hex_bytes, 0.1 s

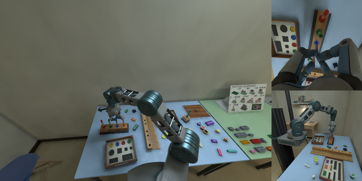R -166 643 455, 0 100 0, 47 0 88, 0, tips 0 -8 156, 21 0 124, 0 9 157, -21 0 125. Base. Camera 1568, 0 61 79, 100 0 0

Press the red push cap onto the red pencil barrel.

800800800800800800FFF800800800800800800800800800800800800800800800
